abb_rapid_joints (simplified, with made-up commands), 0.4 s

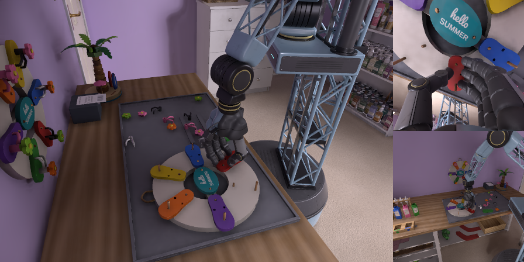R joints -81 47 -25 109 34 34 74, 359 537 57, -2 -4 -100, 75 -66 1, 16, tips 0 -23 175, 30 15 178, 0 16 179, -30 9 175. Torso joints 517. Camera 417 1153 579, 5 -82 -57, -100 -6 1
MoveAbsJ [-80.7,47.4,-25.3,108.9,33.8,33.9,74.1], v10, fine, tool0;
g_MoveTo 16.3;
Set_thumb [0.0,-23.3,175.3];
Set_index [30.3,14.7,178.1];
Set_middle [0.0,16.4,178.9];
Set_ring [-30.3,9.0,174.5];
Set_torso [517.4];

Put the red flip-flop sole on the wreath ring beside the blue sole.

MoveAbsJ [-80.7,47.3,-25.3,108.8,33.8,34.0,74.2], v10, fine, tool0;
g_MoveTo 30.3;
Set_thumb [0.0,-29.9,176.2];
Set_index [30.3,24.8,178.1];
Set_middle [0.0,25.9,177.8];
Set_ring [-30.3,27.5,178.6];
